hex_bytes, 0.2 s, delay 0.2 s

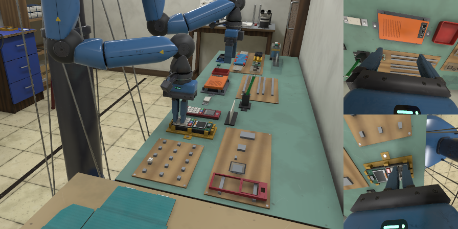R 32 397 832, 0 100 0, -95 0 31, 14. L 257 303 1243, 0 100 0, 36 0 93, 94. Base. Camera 440, 1 42 91, 100 -2 0

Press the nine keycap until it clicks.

7FC7E7858800800800D9D800800800800800800000800800800
